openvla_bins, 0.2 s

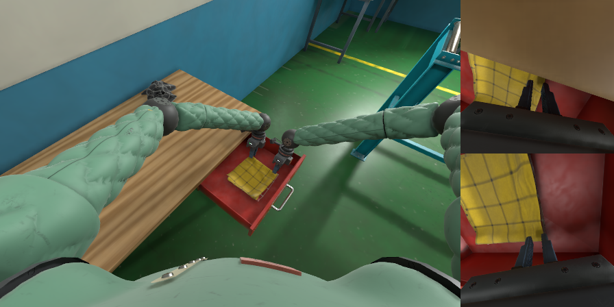R 238 85 1012, -18 72 66, 62 -44 65, 18. L 123 6 1070, -13 75 65, 61 -45 65, 18. Base. Head 0 54. Camera 1583, 0 -57 -82

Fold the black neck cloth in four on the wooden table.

133 119 124 128 129 127 49 133 119 124 128 128 128 49 128 128 128 128 128
